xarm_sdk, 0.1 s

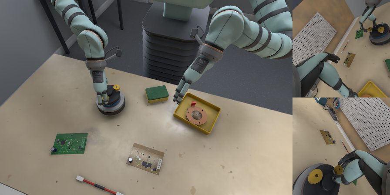R 573 -141 861, -1 -1 -100, 92 39 -1, 30, tips 12 18 104, 18 60 105, 3 61 106. L 514 131 953, 1 0 -100, -93 35 -1, 81, tips 13 16 100, 18 -95 101, 3 -95 102. Base. Camera 851 103 1353, -54 -17 -82, -32 95 2
right.set_servo_cartesian([573.2, -140.7, 860.9, -179.3, 0.4, 112.7])
right.set_gripper_position(321)
right.move_thumb(12.3, 17.6, 104.4)
right.move_index(17.8, 60.2, 105.3)
right.move_middle(3.4, 61.0, 105.6)
left.set_servo_cartesian([514.3, 131.2, 953.0, -179.4, 0.0, -110.8])
left.set_gripper_position(850)
left.move_thumb(12.8, 16.3, 99.6)
left.move_index(17.9, -95.1, 100.9)
left.move_middle(3.1, -95.3, 101.9)
base.move(0.0, 0.0, 0.0)

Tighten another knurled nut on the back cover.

right.set_servo_cartesian([574.2, -141.1, 861.4, -179.7, 0.0, 137.4])
right.set_gripper_position(325)
right.move_thumb(11.7, 16.9, 104.5)
right.move_middle(3.4, 61.1, 105.5)
left.set_servo_cartesian([514.4, 131.3, 953.0, -179.4, 0.1, -110.8])
left.set_gripper_position(848)
left.move_thumb(12.7, 16.3, 99.6)
left.move_index(17.8, -95.7, 100.3)
left.move_middle(3.1, -95.4, 101.9)
base.move(-0.1, 0.0, 0.0)
